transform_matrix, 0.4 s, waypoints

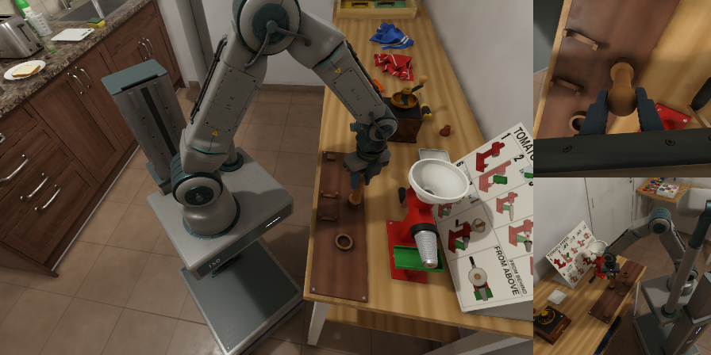R 258 394 928, 0 0 -100, 31 95 0, 30. Base. Camera 525 -91 1571, -55 34 -76, 60 80 -8
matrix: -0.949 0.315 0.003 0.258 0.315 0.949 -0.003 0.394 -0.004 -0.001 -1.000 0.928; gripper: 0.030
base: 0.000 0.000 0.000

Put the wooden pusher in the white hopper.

matrix: -0.949 0.314 0.003 0.259 0.314 0.949 -0.002 0.395 -0.004 -0.001 -1.000 0.960; gripper: 0.000
